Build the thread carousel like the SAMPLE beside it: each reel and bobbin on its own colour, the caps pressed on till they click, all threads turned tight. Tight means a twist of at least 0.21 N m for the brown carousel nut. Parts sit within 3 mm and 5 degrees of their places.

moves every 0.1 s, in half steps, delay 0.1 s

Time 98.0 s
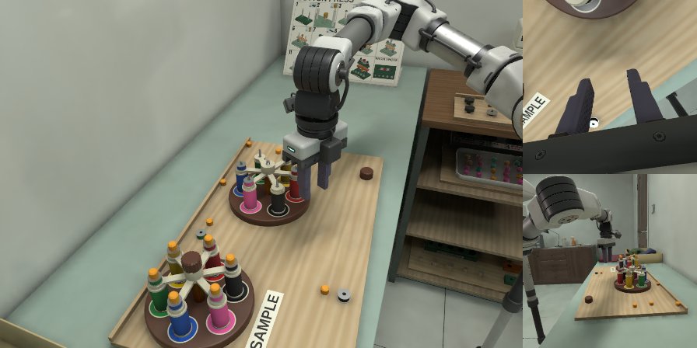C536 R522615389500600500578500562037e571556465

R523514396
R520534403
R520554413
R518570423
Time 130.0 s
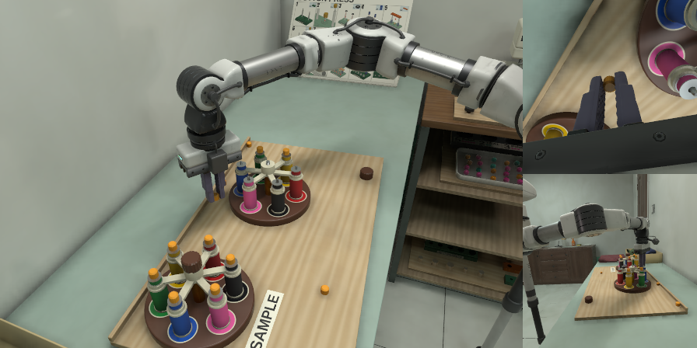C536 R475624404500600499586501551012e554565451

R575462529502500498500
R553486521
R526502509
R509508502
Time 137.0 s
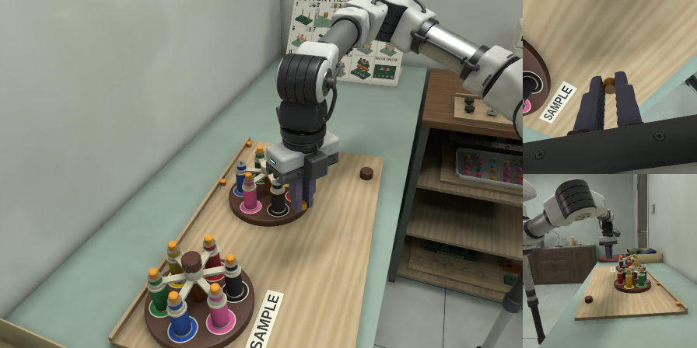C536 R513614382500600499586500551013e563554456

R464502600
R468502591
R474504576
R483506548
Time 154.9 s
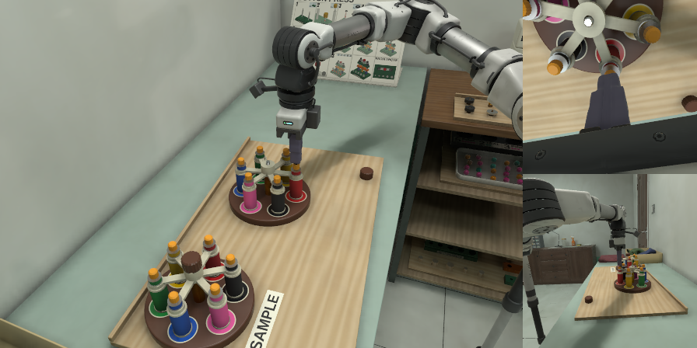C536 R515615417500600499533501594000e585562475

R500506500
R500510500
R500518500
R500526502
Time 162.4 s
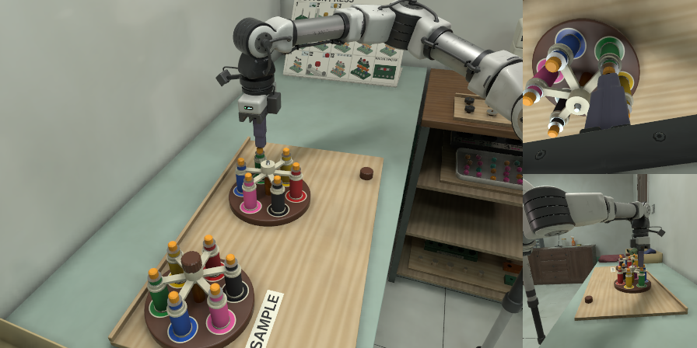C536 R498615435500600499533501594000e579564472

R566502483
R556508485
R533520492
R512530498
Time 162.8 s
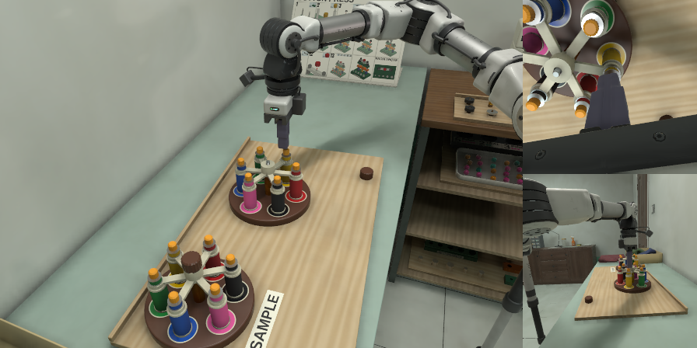C536 R510616432500600499533501594000e588563476

R500530500
R500536500
hold
hold
R500520502
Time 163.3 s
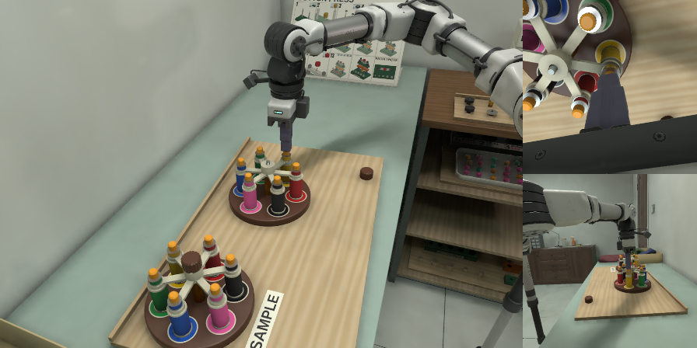C536 R511617432499600499533501594000e589564477

R500504502499500496540
R506484501500500498540
R516466501500500500540
R543470504500500500540
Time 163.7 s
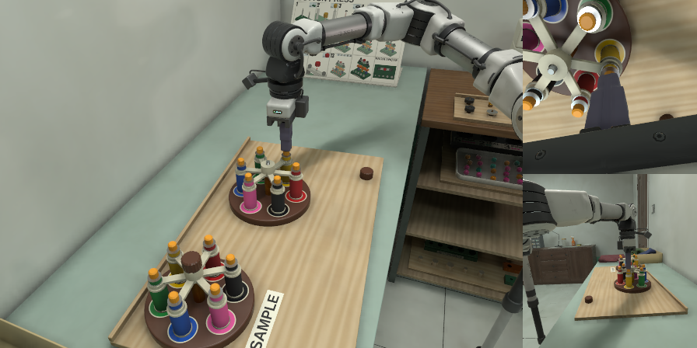C536 R511616432500600499533501594000e590563477

R569488507502500500530
R590500512
R600502512500500498500
R602512511
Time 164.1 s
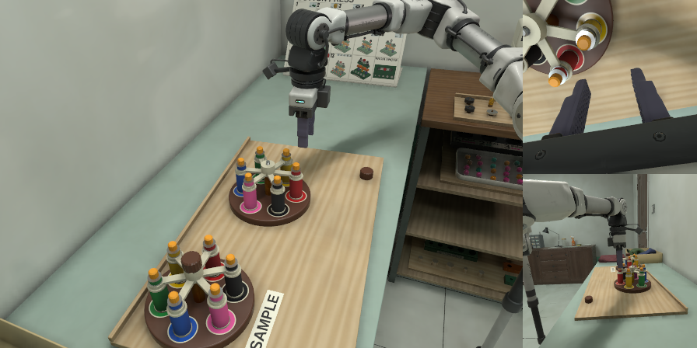C536 R524612433500600500533500594044e601561480

R600526510
R594546511
R585562510
R573572509
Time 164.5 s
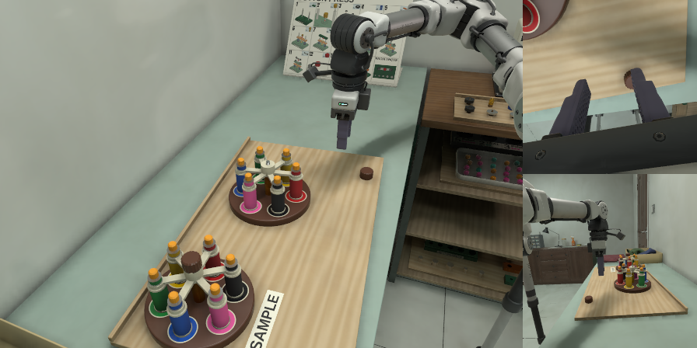C536 R545617436500600500533501594044e621565484

R562572507
R540554505
R519532503
R504516501
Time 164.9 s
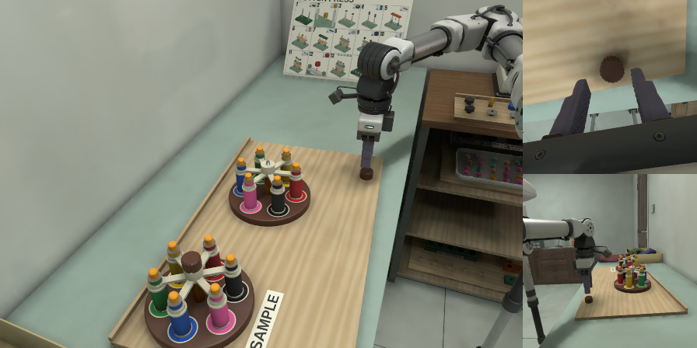C536 R558631437500600499533501594044e635573484

R502508502
hold
hold
hold
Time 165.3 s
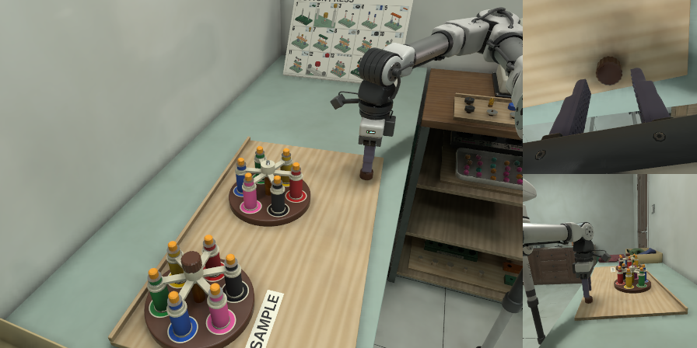C536 R559633438500600499533500594044e636574484

R498506500
R498514500
R498530500
R498542500
R498536500
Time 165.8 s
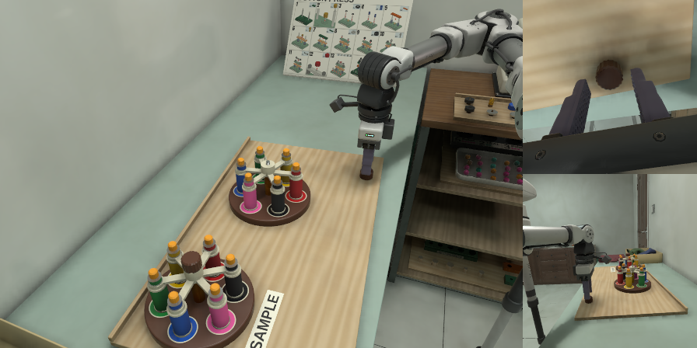C536 R558636438500600500533500594044e636576484

R500522502
hold
R500502500
hold
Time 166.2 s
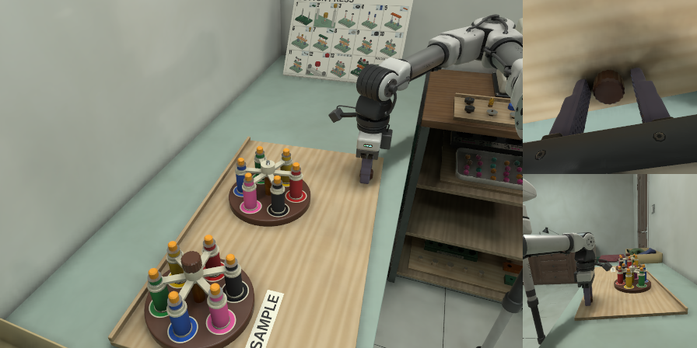C536 R558642438500600499533500594044e636578484

R500500500500500500460
R500500500500500500460
R500502500500500500460
R500502500500500500464
hold
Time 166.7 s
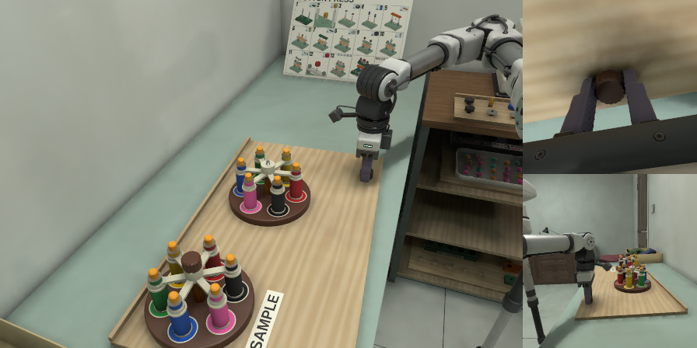C536 R558642438500600500533500594029e636578484

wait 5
R500488500
R498470498
R489440496
R476418492
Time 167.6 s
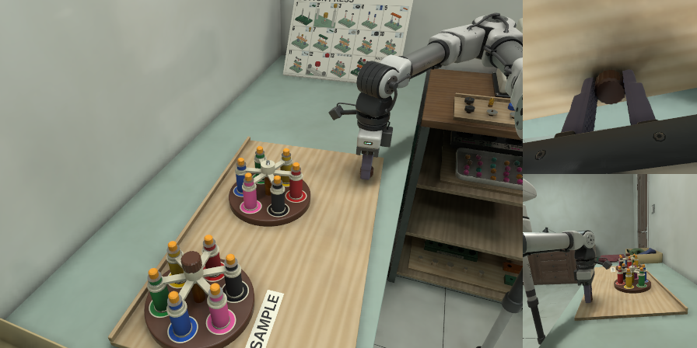C536 R558639438500600500533500594028e636577484

R457412488
R440420483
R427428479
R420438476
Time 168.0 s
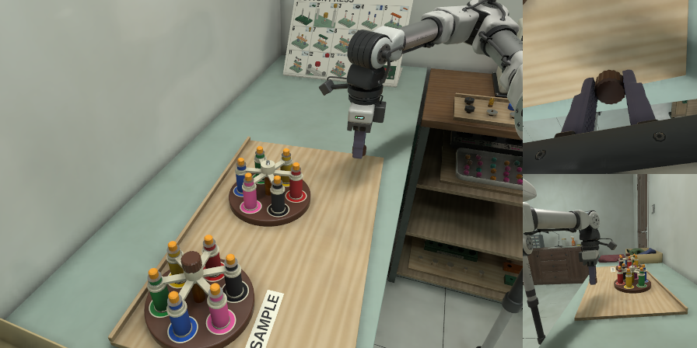C536 R550622435500600499533500594028e626567484

R412458474
R405480473
R399494472
R399500472
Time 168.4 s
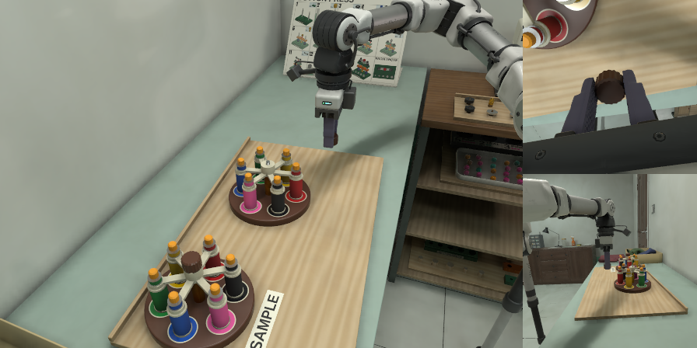C536 R532612430501600499533500594028e605561481

R399500472
R401500474
R412502476
R429506481
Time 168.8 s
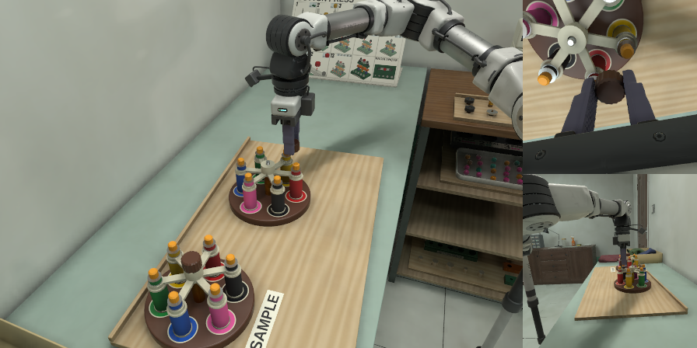C536 R511612424502600499533500594028e585560474

R455508488
R481508495
R494504501
R498502500500500502500
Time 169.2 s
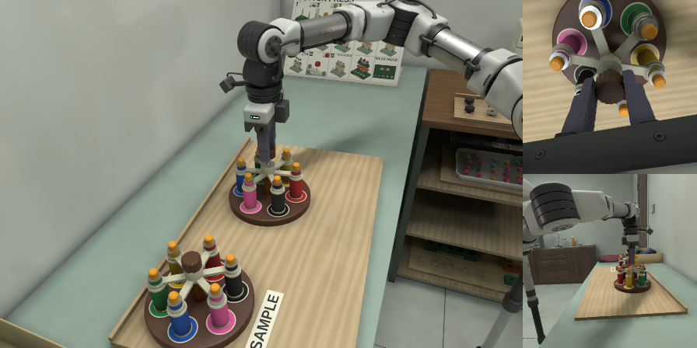C536 R501614421501600499533500594028e576561469

R500502500
hold
hold
hold
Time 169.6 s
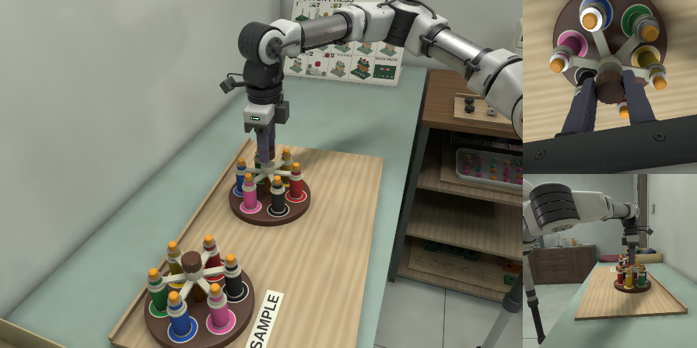C536 R500614421500600500533500594028e576561470

R500502500
R500506500
R500512500
R500516500
R500514500
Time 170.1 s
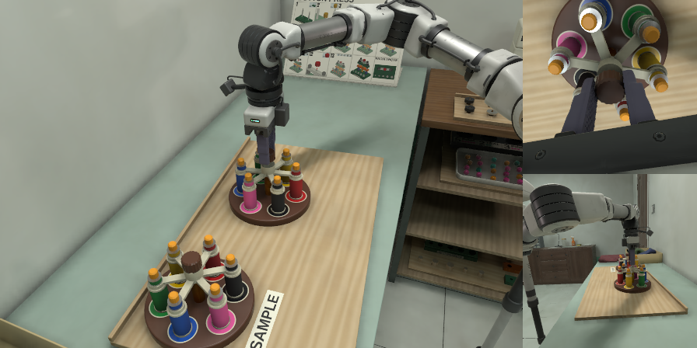C536 R500616421501600500533500594028e576562470

R500510502
hold
R500502500
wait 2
R500502500500526500500
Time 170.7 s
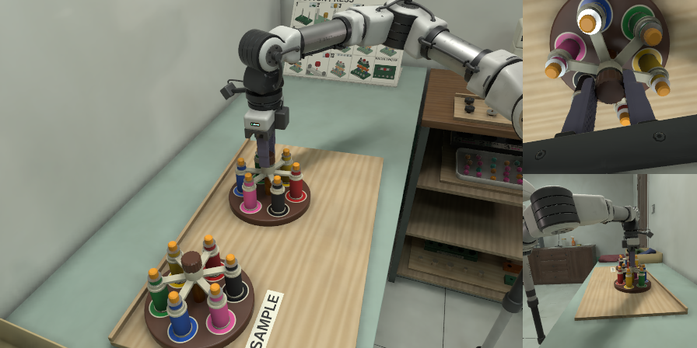C536 R500617421501600500533500594028e576563470

R500502500500554500500
R500502502500584500500
R500502502500604500500
R500502500500614500500
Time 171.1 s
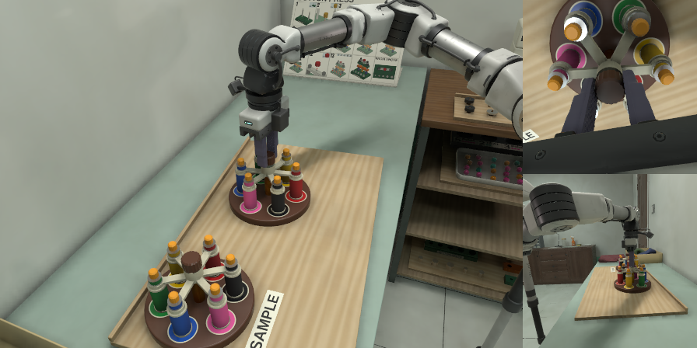C536 R500617421501600499563500577028e576561470

R500502500500616500500
R500502500500616500500
R500502500500616500500
R500502500500614500500
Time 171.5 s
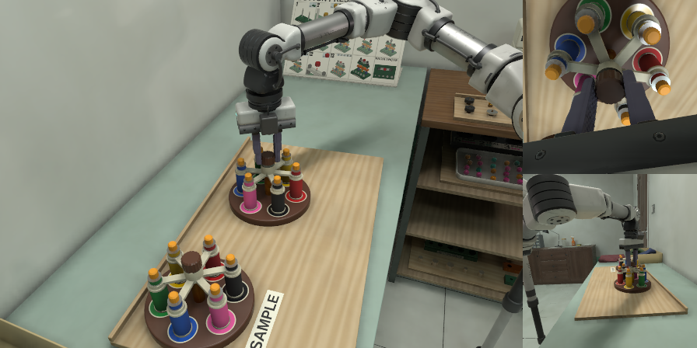C536 R501617421501600499600499505028e577556469

R500502500500614500500
R500502500500616500500e501484496
R500502500502616500500e498506502
R500502500500616500500
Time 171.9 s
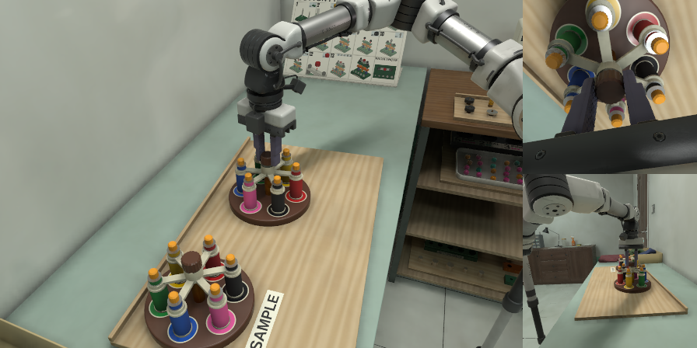C536 R501617421500600499571499430028e578552468

R500502500500616500500e498504500
R498502500502616500500e498506500
R498502500500614498500
R498502500500614498500e498500498
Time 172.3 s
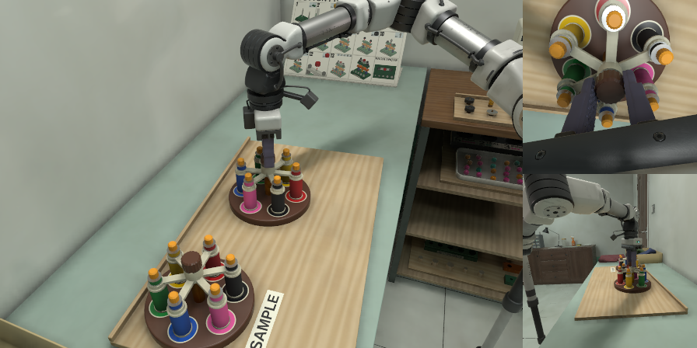C536 R501617421500600499495499400028e578553468

R498502500500616500500e498504500
R498502502500616500500
R498502502500616498500e498500498
R498502502500616498500e496506501
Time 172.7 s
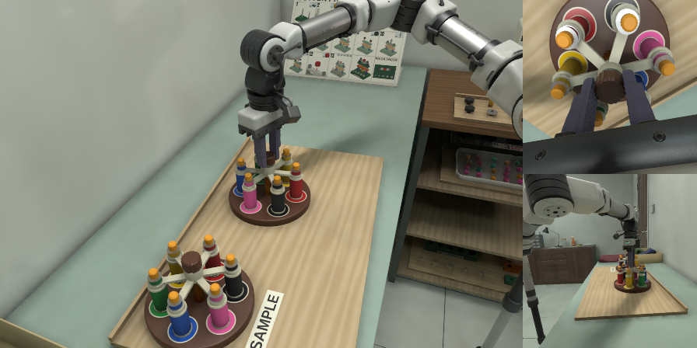C536 R501617421500600499423499436028e578552468

R498502502500616500500
R498502502500616498500e501482494
R500502502500612498500
R500502502500594498500
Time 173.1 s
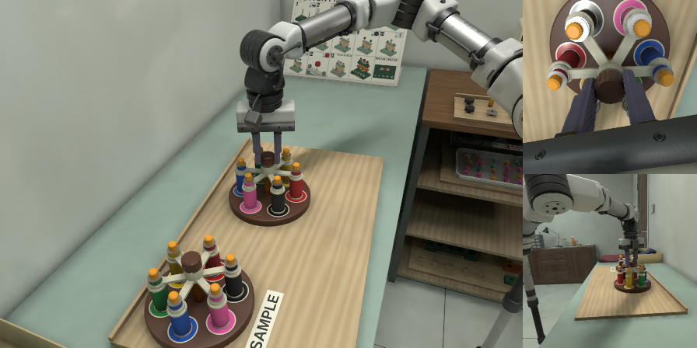C536 R500617421500600499401500514028e578550467

R500502502500572498500
R500502502500540498500
hold
R500502502500502498500
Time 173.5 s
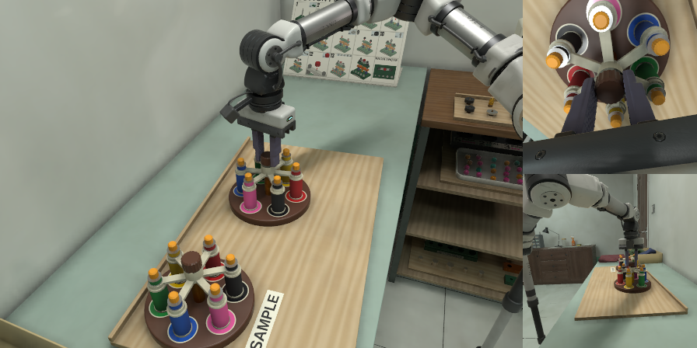C536 R500618421500600499422500562028e578546465

hold
R500502502500500498513
hold
hold
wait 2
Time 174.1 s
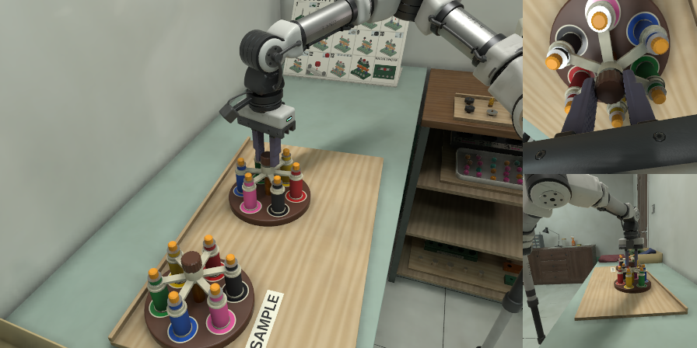C536 R500618421500600499422500563031e578546465

hold
R500500498500496500500
R500500500500472500500
R502500502500442500500
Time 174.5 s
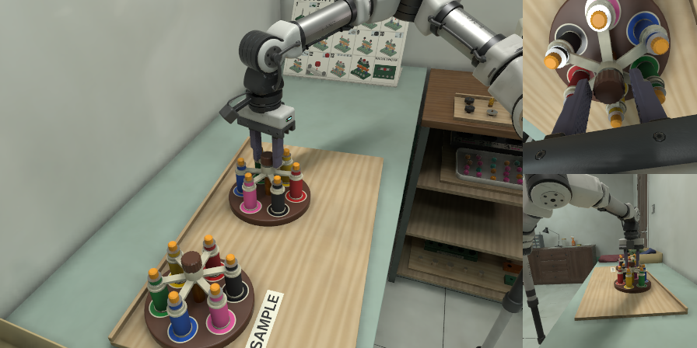C536 R500618421500600499420501561041e578546465

R502500502500412500500
R500500500500392500500
R500500500500382500500
R500500500500378500500
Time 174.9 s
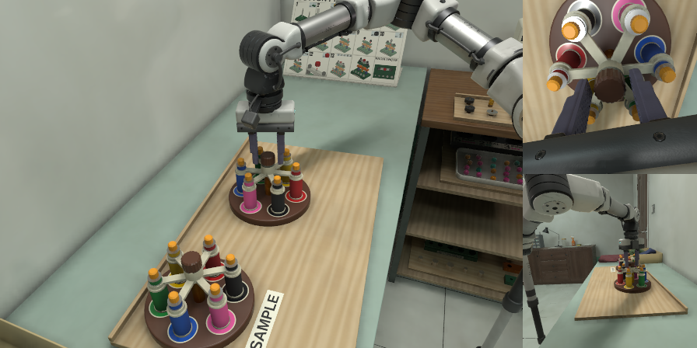C536 R501618421501600499400501499041e578550467

R500500500500378500500e496536511
R500498498498380500500
R500500500500380500500
R500500502500378500500
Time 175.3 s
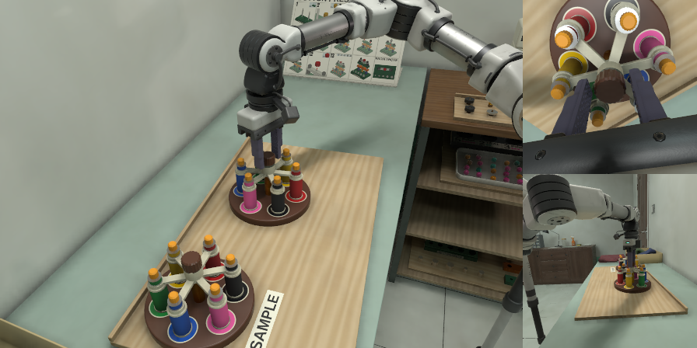C536 R501618421501600499437500422041e577557469

R500500500500378500500
R498500500500378500500
R500500498500378500500
R500500500498380500500
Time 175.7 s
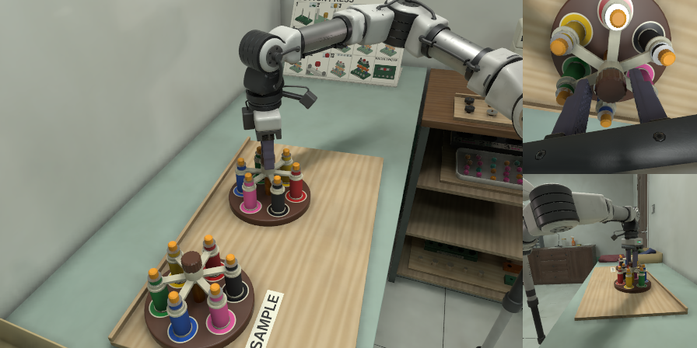C536 R500618421501600500520499402041e576562470

R500500500498380500500
R500500500500380500500
R500498500500378500500
R500500500500378500500
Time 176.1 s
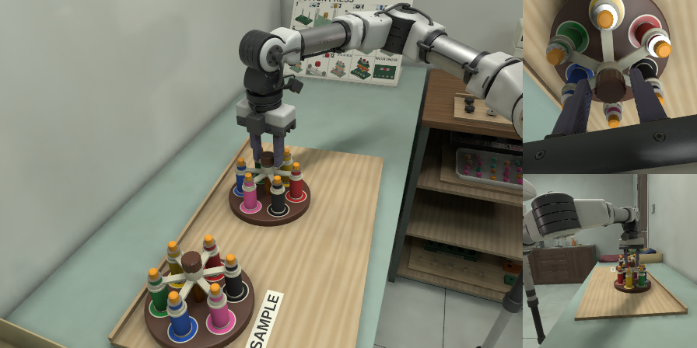C536 R501618421501600499588499453041e576566471

R500500500500378500500
R500500500500378500500
R500500500498378500500
R500500500500380500500
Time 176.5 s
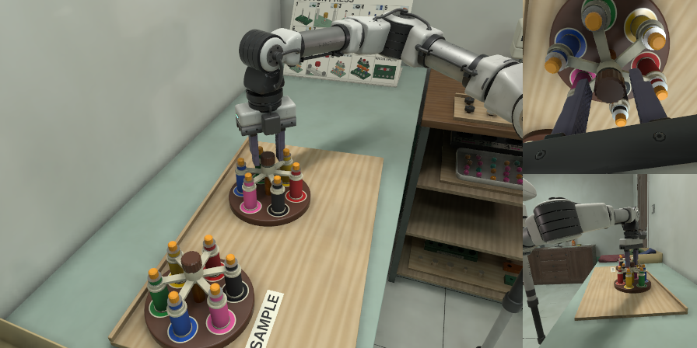C536 R501617421501600499592500538041e575569471

R500500500500380500500
R500500498500378500500
R500500500500378500500
R500500500500382500500
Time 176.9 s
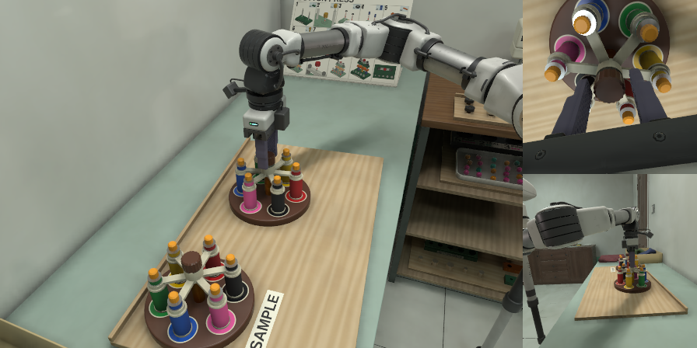C536 R501618421501600499530501596041e575572471

R500500500500400500500
R500500500500424500460
R500500500500458500500
R500500500500484500500
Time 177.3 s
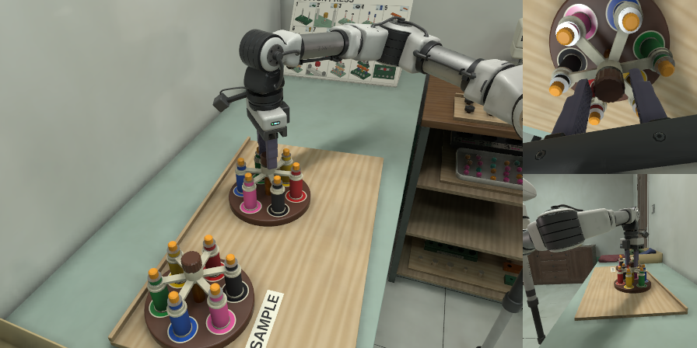C536 R501617421501600499465501594041e575574471

hold
hold
hold
R498500500500506500500
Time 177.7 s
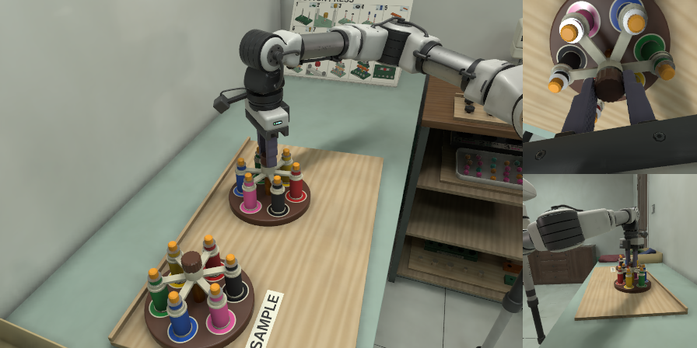C536 R501617421501600499462501593028e574574471

R498500500500528500500e500502500
R498500500500556500500
R498500500500588500500
R498500500500610500500
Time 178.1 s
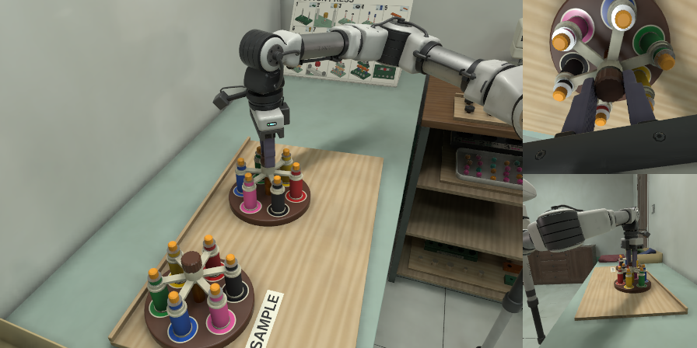C536 R501617421501600499489501599028e574574471

R498500500500620500500e500496500
R498500502500624500500
R498500502500624500500
R498500502500624500500
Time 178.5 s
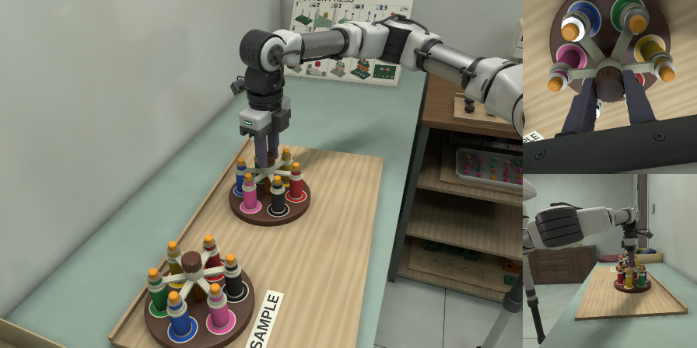C536 R501617421500600499568500573028e575572471

R498500502500622500500
R500500502500622500500
R500500502500624498500
R500500502500624498500
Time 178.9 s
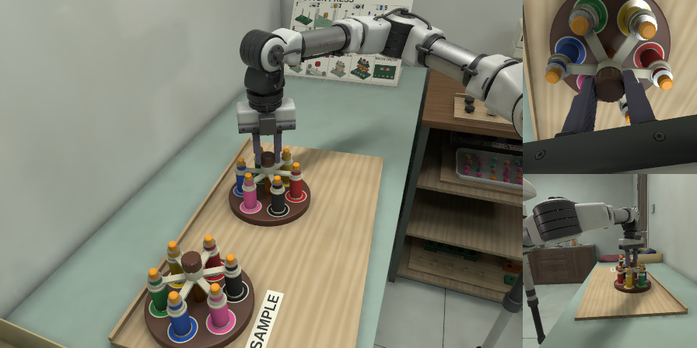C536 R501617421500600499600500495028e576569471

R500500502500624498500
R500500502500624498500
R500500502500624498500e502486498
R500500502500622498500
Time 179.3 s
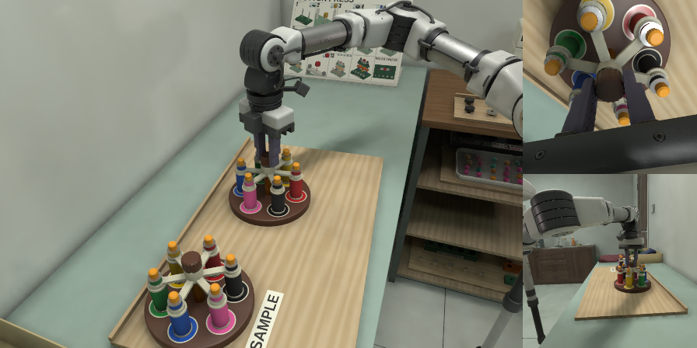C536 R500618421500600499559499419028e576565471

R500500502500622498500
R500500502500622498500
R500500502500622498500
R500500502500622500500
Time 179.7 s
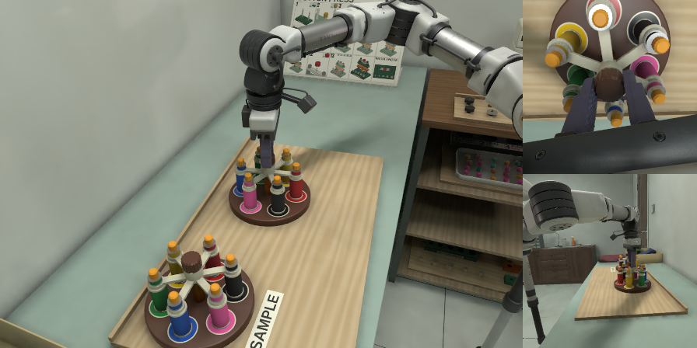C536 R500618421500600500475500403028e577561470

R500500500500622500500
R500500500500622500500e503480495
R500500500500622500500
R500500500500622500500
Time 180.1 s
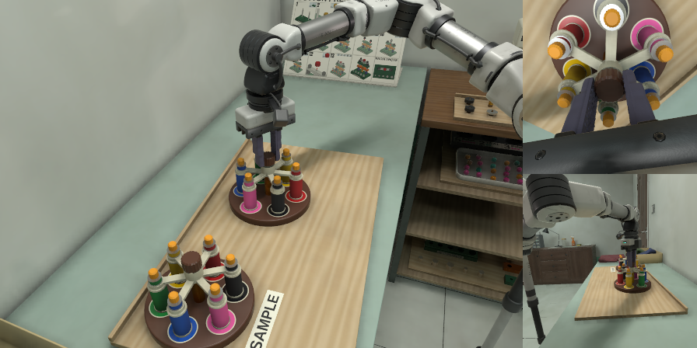C536 R500618421500600500410500457028e577556469

R500500500500622500500
R500500500500618500500
R500500500500600500500
R500500500500576500500
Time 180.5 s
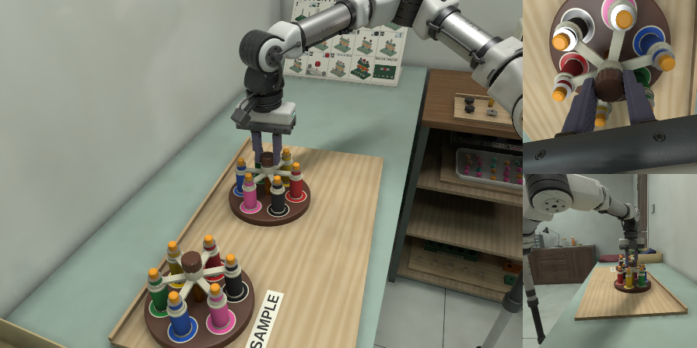C536 R501618421501600499409501540028e578549467

R500500500500544500500
hold
hold
hold
